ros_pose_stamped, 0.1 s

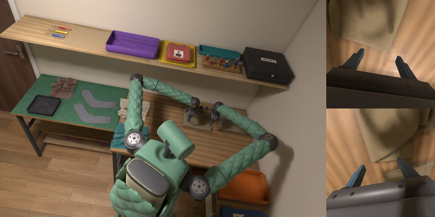R 818 -37 132, 12 7 -99, 86 49 14, 84. L 718 140 132, 12 7 -99, -86 -49 -14, 84. Base. Camera -556 -218 1547, 61 30 -73, 57 -81 15
right_pose: {position: {x: 0.8176, y: -0.0370, z: 0.1323}, orientation: {x: 0.503, y: 0.861, z: 0.061, w: 0.036}}
right_gripper: {position: 0.0842}
left_pose: {position: {x: 0.7183, y: 0.1404, z: 0.1321}, orientation: {x: -0.862, y: 0.503, z: -0.033, w: 0.060}}
left_gripper: {position: 0.0844}
base: {forward: 0.0000, left: 0.0000, turn_left: 0.000}

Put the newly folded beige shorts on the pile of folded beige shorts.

right_pose: {position: {x: 0.8150, y: -0.0343, z: 0.1278}, orientation: {x: 0.503, y: 0.861, z: 0.062, w: 0.036}}
right_gripper: {position: 0.0762}
left_pose: {position: {x: 0.7171, y: 0.1404, z: 0.1276}, orientation: {x: -0.861, y: 0.503, z: -0.033, w: 0.060}}
left_gripper: {position: 0.0764}
